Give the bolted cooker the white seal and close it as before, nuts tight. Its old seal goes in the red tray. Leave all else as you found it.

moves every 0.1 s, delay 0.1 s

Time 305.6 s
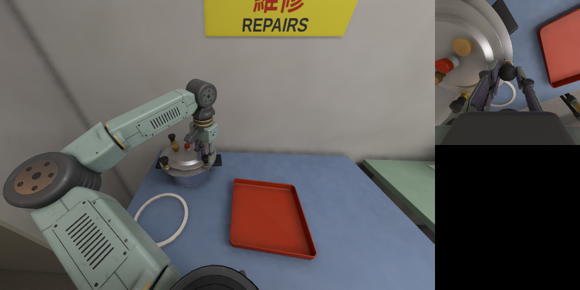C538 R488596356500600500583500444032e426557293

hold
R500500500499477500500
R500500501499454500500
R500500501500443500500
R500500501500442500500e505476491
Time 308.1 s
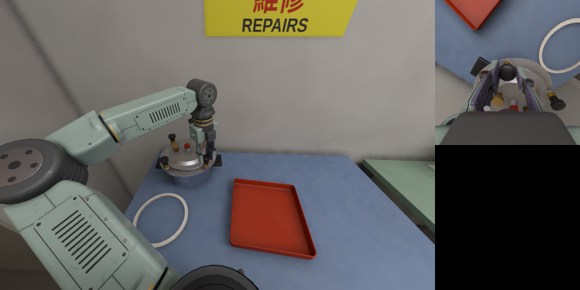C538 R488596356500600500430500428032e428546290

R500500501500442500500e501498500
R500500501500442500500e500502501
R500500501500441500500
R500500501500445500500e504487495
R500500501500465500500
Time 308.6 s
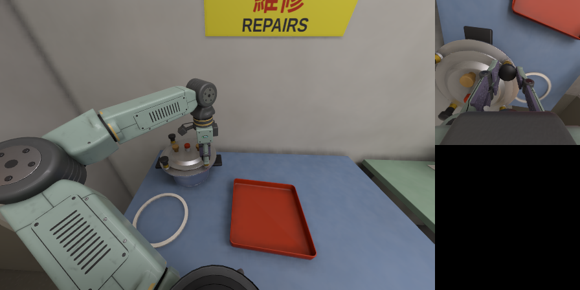C538 R488596356500600500516500401032e428545289

hold
hold
hold
R500500501500500500510
R500500501500500500509
hold
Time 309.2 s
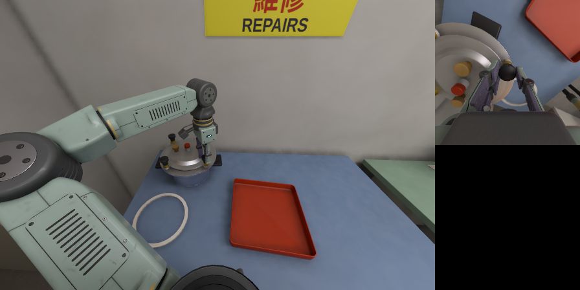C538 R488596356500600500546500411033e429542288

hold
R500500499500513500500
R500500500500535500500
R500500500500552500500
R500500500500557500500
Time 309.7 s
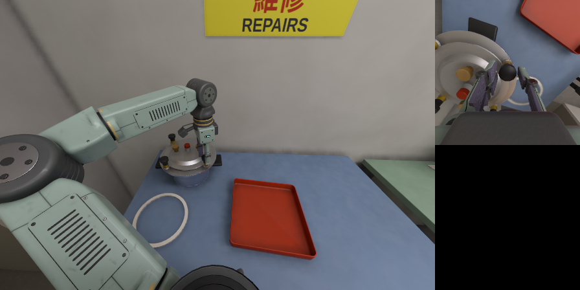C538 R488596356500600500525500403041e429545289

R500500500500559500500e495524510
R500500500500558500500
R500501500500559500500e498515506
R500500500500559500500e500504502
R500500500500558500500e500498499
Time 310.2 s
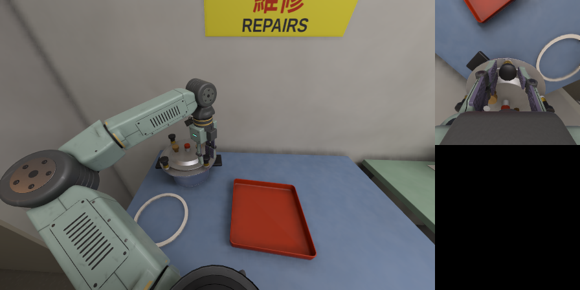C538 R488596356500600500430500429041e427555293

R500500500500559500500e500497499
R500500500500559500500
R500500500500558500500e500499499
R500500500500558500500
R500500500500559500500e500497498
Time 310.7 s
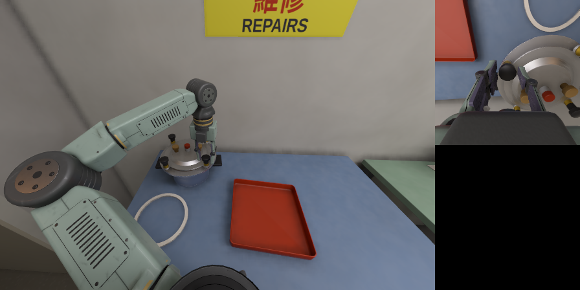C538 R488596356500600500403500524041e427555293

R500500500500560500500e499501500
R500500500500559500500e499496497
R500500500500559500500e500500500
R500500500500559500500e500500500
R500500500500558500500e500500500
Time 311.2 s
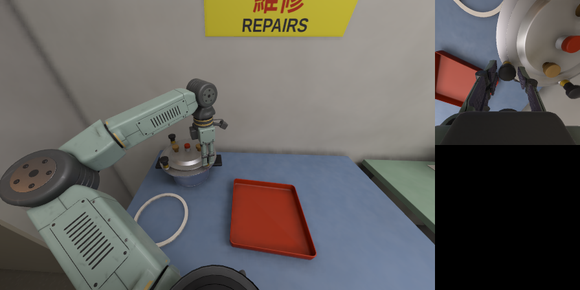C538 R488596356500600500463500593041e427555293

R500500500500558500500e500502501
R500500500500559500500e500499499
R500500500500559500500e500501500
R500500500500558500500e501496499
R500500500499559500500
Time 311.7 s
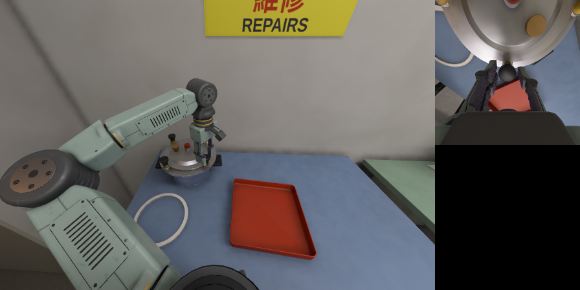C538 R488596356500600500569500572041e427555293

R500500500499559500500e500499500
R500501500500558500500e500500500
R500500500500558500500
R500500500500558500500
R500500500500547500500
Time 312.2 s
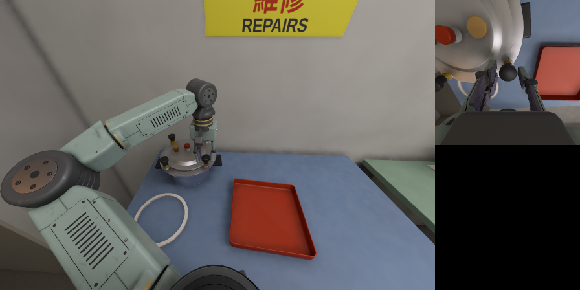C538 R488596356500600500597500477041e427556294

R500500500500524500500
R500500500500507500500
hold
R500500500500500500482
hold
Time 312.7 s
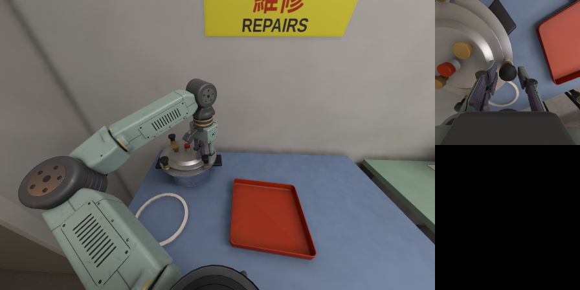C538 R488596356500600500579500439041e426561296

hold
hold
hold
hold
hold
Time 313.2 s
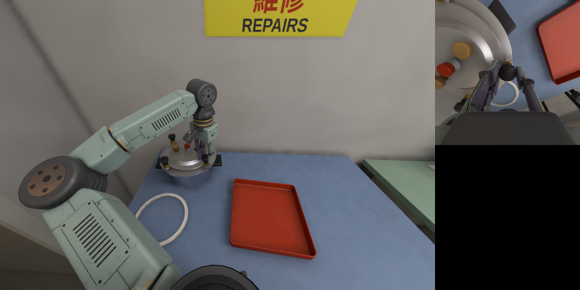C538 R488596356500600500579500438032e426561296

hold
R499500500500487500500
R499500500500465500500
R500500500500448500500e501481492
R500500500500442500500
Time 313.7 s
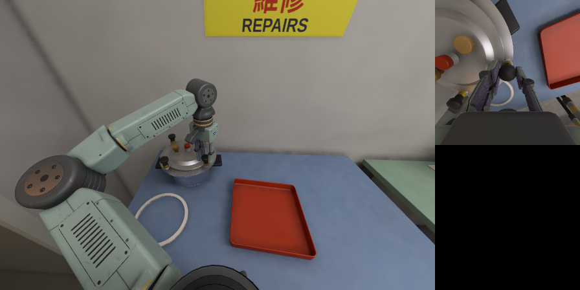C538 R488596356500600500586500449032e426559295

R500500500500441500500
R499500500500441500500
R499500500500441500500e505476491
R500500500500442500500e503487495
R500500500500442500500e502494498
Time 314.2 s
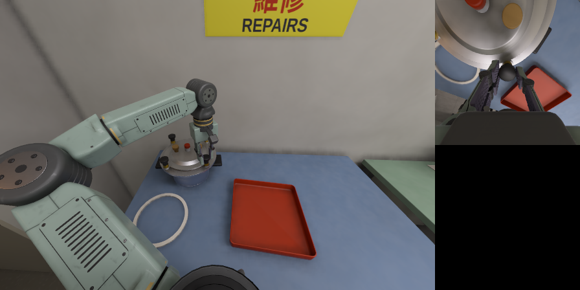C538 R488596356500600500583500556032e428548290

R500500500500442500500e500501501
R500500500500442500500e501498500
R500500500500441500500e500502501
R500500500500442500500e501498499
R500500500500442500500e500501501
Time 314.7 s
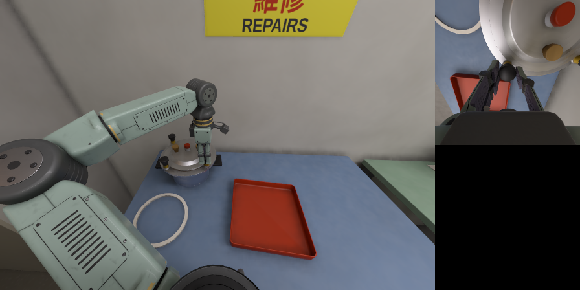C538 R488596356500600500493500600032e428547290

R500500500500441500500e501497499
R500500500500442500500e500501501
R500500500500441500500e501498500
R500500500500442500500e500501501
R500500500500441500500e501497499
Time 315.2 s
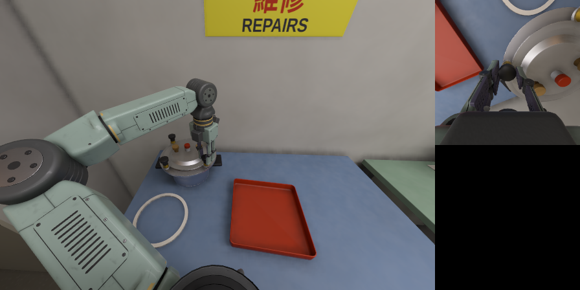C538 R488596356500600500411500545032e428546289

R500500501500442500500e500501501
R500500501500441500500e500499500
R500500501500441500500e499504502
R500500501500440500500e501499500
R500500501500441500500e500502501
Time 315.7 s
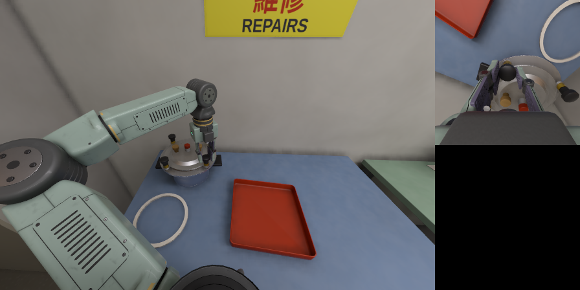C538 R488596356500600500416500446032e428547290

R500500501500442500500e501497499
R500500501500442500500e500501501
R500500501500441500500e501496499
R500500501500442500500
R499500500500455500500
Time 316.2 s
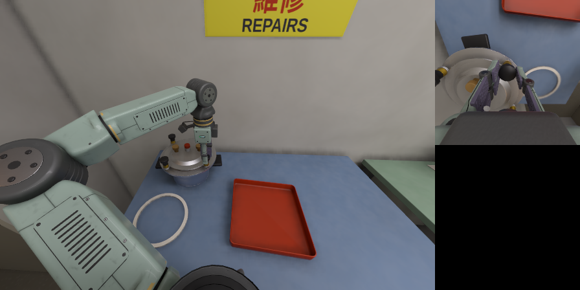C538 R488596356500600500506500400032e428546289

R499500500500476500500
R499500500500492500500
hold
hold
R499500500500500500510
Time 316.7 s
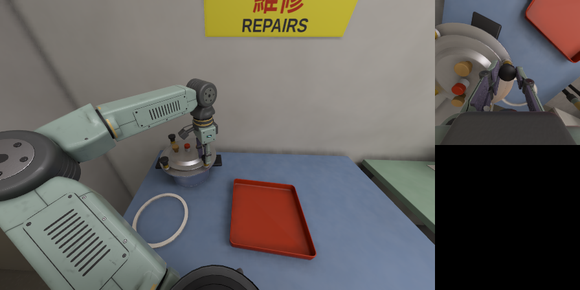C538 R488596356500600500546500411032e430541287

R499500500500500500508
hold
hold
R501500500500513500500
R501500500500535500500
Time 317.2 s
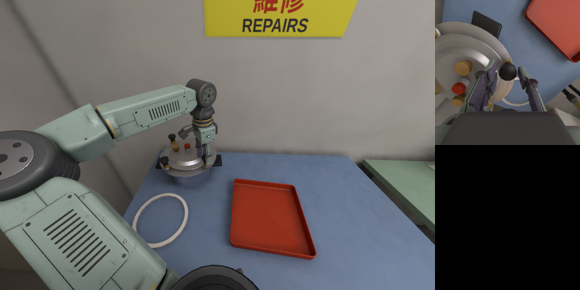C538 R488596356500600500546500411042e430541287

R500500500500552500500e494523510
R500500500500558500500
R500500501500558500500
R501500500500559500500
R500500500500559500500
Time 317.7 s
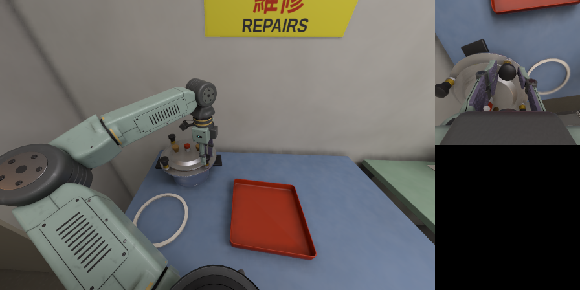C538 R488596356500600500465500406040e427551291

R500500500500559500500e500506503
R500501500500558500500
R500500500500559500500e501496499
R500500500500558500500
R500499500500559500500e500496498
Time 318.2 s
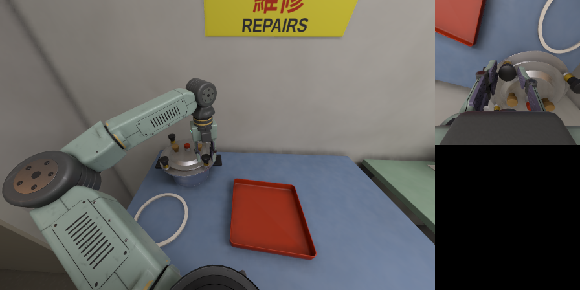C538 R488596356500600500404500473040e427555293

R501501500500559500500e500500500
R500500500500559500500e500498499
R500500500500559500500e500500500
R500500500500560500500e500499499
R500500500500559500500e500499499
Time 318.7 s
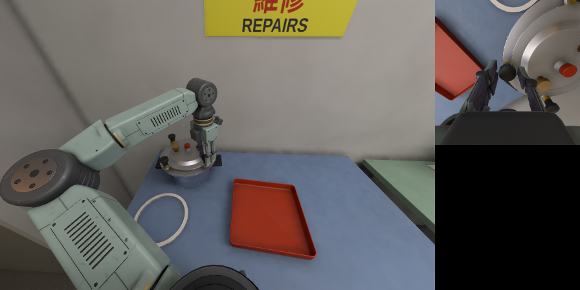C538 R488596356500600500436500577040e427555293

R500500500500558500500e499504501
R500500500500558500500e500499500
R500501500500558499500
R500500500500559500500e500498499
R500500500500559500500e500500500
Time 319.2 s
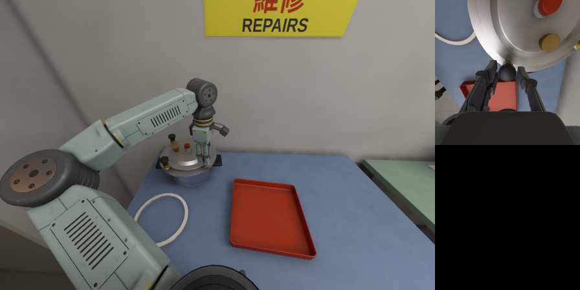C538 R488596356500600500534500594040e427555293

R500499500500558500500e501494498
R500500500499560500500e500500500
R500500500500559500500e501500501
R500500500500558500500e500501500
R500500500500559500500
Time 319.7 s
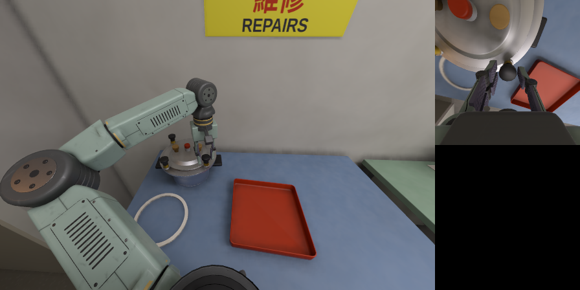C538 R488596356500600500598500518040e427555293

R500500500500557500500
R500501500500546500500e499512505
R500500500500525500500
hold
R500500500
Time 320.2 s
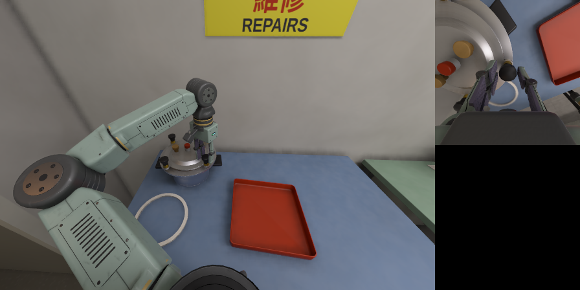C538 R488596356500600500579500439040e426559295

R500501500500499500482
hold
R500500500
hold
hold
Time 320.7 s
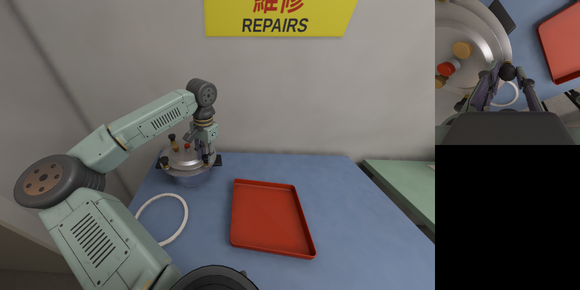C538 R488596356500600500579500439033e426559295

hold
hold
hold
R500500500500488500500
R500500500500466500500
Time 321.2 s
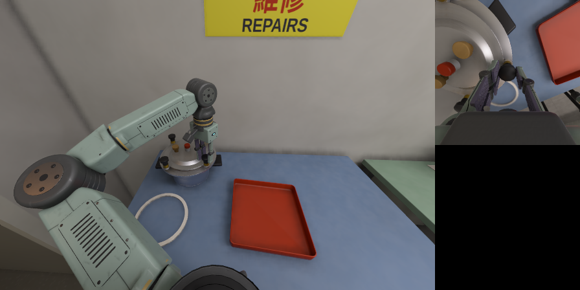C538 R488596356500600500579500439032e426559295

R500500500500448500500
R499500500500442500500
R499500500500441500500
R500500500500441500500
R500500500500442500500
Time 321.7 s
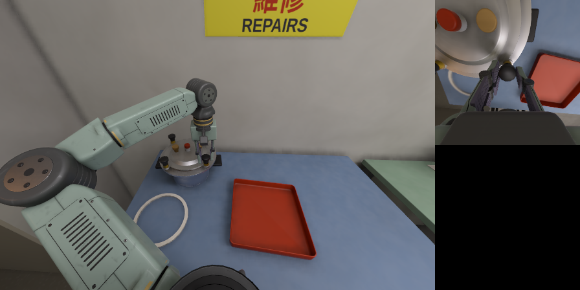C538 R488596356500600500598500518032e427552292

R500500500500441500500e503489496
R500500500500441500500e502493498
R500500500500442500500e500500500
R500500500500442500500e501497499
R500500500500442500500e500502501
